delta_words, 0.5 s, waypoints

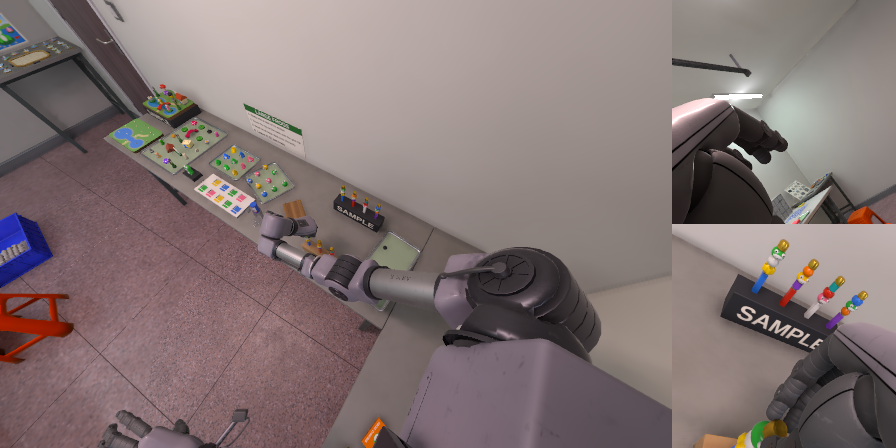R -122 820 429, 0 100 0, 82 0 57, 11, tips 15 32 124, 21 59 126, 5 58 125, -12 43 56, -28 40 51. L -378 599 -125, -77 61 19, 58 79 -19, 96, tips 15 12 123, 26 -105 124, 5 -106 125, -16 -106 122, -40 -102 103. Base. Camera 983, 0 87 50, 100 0 0

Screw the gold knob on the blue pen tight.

R left 1 tipaway 0 open 12t500495500i501507500m500507500r500498506l500499504 L right 0 tipaway 0 B500500500
